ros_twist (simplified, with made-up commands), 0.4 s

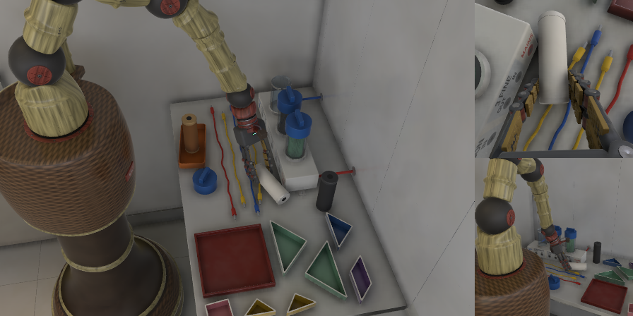R 565 186 37, 31 -29 -90, -69 -72 0, 49. Camera 693 -829 1273, -13 65 -75, 98 20 0

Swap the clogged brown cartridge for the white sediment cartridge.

twist: {linear: {x: 0.000, y: 0.000, z: 0.098}, angular: {x: 0.00, y: 0.00, z: 0.00}}
gripper: {position: 0.037}
